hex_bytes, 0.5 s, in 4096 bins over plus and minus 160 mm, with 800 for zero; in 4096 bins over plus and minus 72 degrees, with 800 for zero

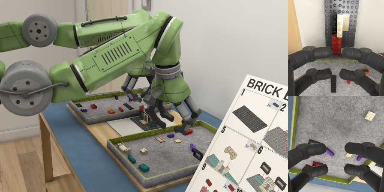R 81 324 752, 15 97 19, -79 0 62, 24, tips 18 -20 130, 18 20 130, -18 20 131, -18 -20 131. L -5 346 1025, 0 100 0, -90 0 -44, 13, tips 18 16 131, 18 -13 130, -18 -13 130, -18 13 129. Base. Camera 425, 0 31 95, 100 -1 0

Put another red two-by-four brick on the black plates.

7FF800801800800800CE68008008008008008008008008008008008007FE7F67C9800800800CF1800800800800800800800800800800800800800800800
